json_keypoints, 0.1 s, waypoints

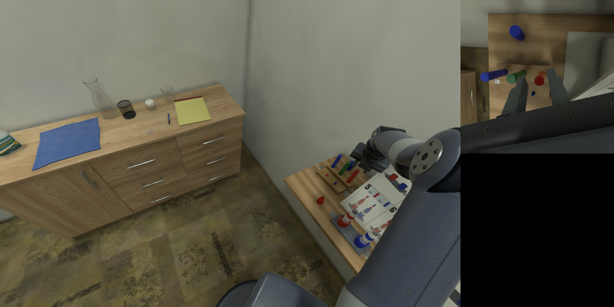R 673 38 136, 34 -6 -94, -18 -98 0, 32. Base. Camera 5 199 732, 54 38 -75, 58 -81 0
{"arm": {"points": [631.4, 45.2, 248.3, 677.3, 63.5, 135.9, 668.0, 12.8, 135.7]}, "base": [0.0, 0.0, 0.000]}

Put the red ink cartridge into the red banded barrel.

{"arm": {"points": [631.7, 45.6, 235.3, 677.8, 63.4, 122.9, 668.1, 12.8, 122.7]}, "base": [0.3, 0.6, 0.000]}
